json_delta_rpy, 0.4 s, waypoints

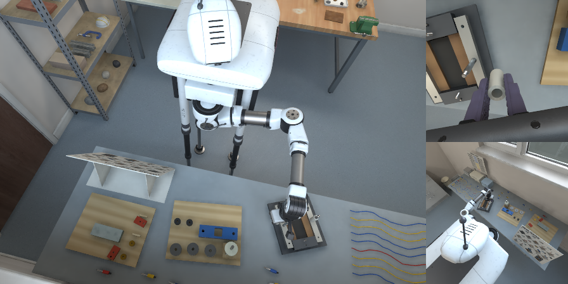R 586 393 178, 0 0 -100, 39 -92 0, 21. Base. Camera 888 141 1284, -48 -8 -87, -22 98 3

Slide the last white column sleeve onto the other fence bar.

{"arm": {"position": {"x": -15.7, "y": 54.3, "z": 5.0}, "rotation": {"roll": 0.3, "pitch": 0.0, "yaw": 0.0}, "grip": 0.00}, "base": {"forward": 0.0, "left": -0.1, "turn_left": 0.0}}
